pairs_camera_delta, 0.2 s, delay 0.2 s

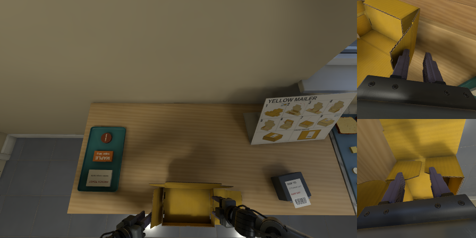R 168 389 756, -29 20 94, -3 98 -22, 52. L -134 407 702, 42 -2 91, -90 8 42, 31. Base. Head 0 69. Camera 1764, 0 -36 -93

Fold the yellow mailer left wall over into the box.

R: position x=+2 y=+3 z=+12 rotation rx=-0.7 ry=+1.0 rz=-0.3 grip=+2 | L: position x=-5 y=-36 z=+15 rotation rx=-7.2 ry=-3.2 rz=+0.9 grip=+35 | base forward=+0 left=+0 turn_left=+0.0 | head pan=+0.1 tilt=+0.0
